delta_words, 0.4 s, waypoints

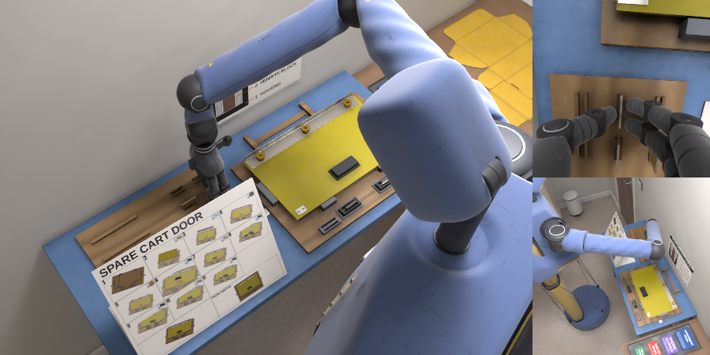R -150 1373 952, 1 100 0, 62 0 -79, 11, tips 0 -18 176, 15 16 178, -15 16 178. Base. Camera 1402, 0 81 58, 100 -1 0

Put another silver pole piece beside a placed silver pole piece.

R up 1 tipaway 0 close 9t500504500i500496500m500495500 B500500500
